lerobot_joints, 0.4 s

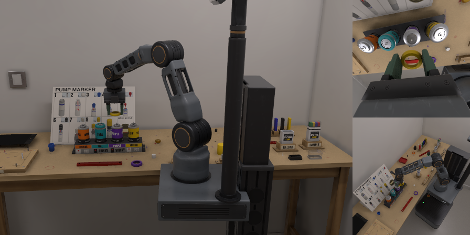R joints 42 17 97 -6 59 44, 398 -325 202, 2 -14 -99, -99 -12 -1, 48. Torso joints 492. Base. Camera 130 1247 647, -1 -96 -29, -100 1 1
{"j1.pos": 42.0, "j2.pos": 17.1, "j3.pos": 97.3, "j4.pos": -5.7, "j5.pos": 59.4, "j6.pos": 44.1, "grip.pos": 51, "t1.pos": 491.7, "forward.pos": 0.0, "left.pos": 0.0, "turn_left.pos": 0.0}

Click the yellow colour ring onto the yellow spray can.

{"j1.pos": 52.0, "j2.pos": 13.6, "j3.pos": 103.1, "j4.pos": -4.8, "j5.pos": 56.4, "j6.pos": 33.9, "grip.pos": 41, "t1.pos": 491.7, "forward.pos": 0.1, "left.pos": 0.0, "turn_left.pos": 0.0}
